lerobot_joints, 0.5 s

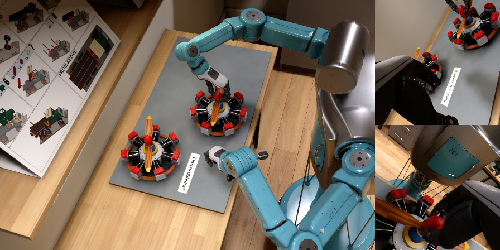R joints 110 25 -89 66 130 -109 -105, 505 -147 166, 0 0 -100, -91 42 0, 21, tips 16 28 124, 21 65 126, 4 64 125. L joints 89 54 -48 112 91 -85 4, 496 201 215, 0 1 -100, -62 78 1, 63, tips 15 -8 124, 21 -86 125, 4 -86 126. Torso joints 211. Base. Camera 491 908 1427, 8 -59 -81, -100 -3 -7
{"right_j1.pos": 110.0, "right_j2.pos": 24.6, "right_j3.pos": -88.9, "right_j4.pos": 66.2, "right_j5.pos": 130.2, "right_j6.pos": -109.2, "right_j7.pos": -105.3, "right_grip.pos": 22, "right_thumb_x.pos": 15.6, "right_thumb_y.pos": 28.2, "right_thumb_z.pos": 124.2, "right_index_x.pos": 21.4, "right_index_y.pos": 64.8, "right_index_z.pos": 125.7, "right_middle_x.pos": 4.0, "right_middle_y.pos": 64.3, "right_middle_z.pos": 125.3, "left_j1.pos": 88.9, "left_j2.pos": 54.0, "left_j3.pos": -47.7, "left_j4.pos": 112.4, "left_j5.pos": 91.5, "left_j6.pos": -85.4, "left_j7.pos": 4.5, "left_grip.pos": 65, "left_thumb_x.pos": 15.1, "left_thumb_y.pos": -7.7, "left_thumb_z.pos": 124.2, "left_index_x.pos": 21.2, "left_index_y.pos": -85.6, "left_index_z.pos": 125.3, "left_middle_x.pos": 3.8, "left_middle_y.pos": -85.5, "left_middle_z.pos": 125.5, "t1.pos": 210.9, "forward.pos": 0.0, "left.pos": 0.0, "turn_left.pos": 0.0}

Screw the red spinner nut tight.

{"right_j1.pos": 112.0, "right_j2.pos": 39.4, "right_j3.pos": -91.4, "right_j4.pos": 83.7, "right_j5.pos": 131.6, "right_j6.pos": -83.1, "right_j7.pos": -71.1, "right_grip.pos": 5, "right_thumb_x.pos": 16.7, "right_thumb_y.pos": 41.7, "right_thumb_z.pos": 120.4, "right_index_x.pos": 20.3, "right_index_y.pos": 55.0, "right_index_z.pos": 122.7, "right_middle_x.pos": 4.1, "right_middle_y.pos": 60.1, "right_middle_z.pos": 123.9, "left_j1.pos": 88.8, "left_j2.pos": 54.0, "left_j3.pos": -47.8, "left_j4.pos": 112.4, "left_j5.pos": 91.4, "left_j6.pos": -85.3, "left_j7.pos": 4.4, "left_grip.pos": 66, "left_thumb_x.pos": 15.1, "left_thumb_y.pos": -7.4, "left_thumb_z.pos": 124.2, "left_index_x.pos": 21.2, "left_index_y.pos": -85.2, "left_index_z.pos": 125.2, "left_middle_x.pos": 3.8, "left_middle_y.pos": -85.7, "left_middle_z.pos": 125.6, "t1.pos": 211.7, "forward.pos": 0.1, "left.pos": 0.0, "turn_left.pos": 0.0}
